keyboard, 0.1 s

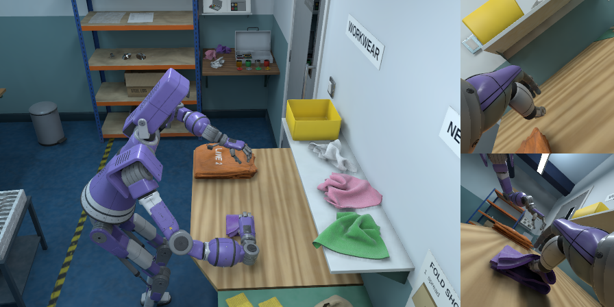R 63 1300 1355, -4 61 79, -3 -79 61, 30, tips 15 24 124, 21 69 125, 4 69 125, -13 70 121. L 77 1185 1693, 41 91 -8, -89 42 18, 31, tips 15 -24 124, 21 -70 125, 4 -69 125, -13 -70 122. Base. Camera 2141, 0 56 83, 100 -1 0

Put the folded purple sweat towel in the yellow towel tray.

R> d1 r7 s8 k1 L> x1
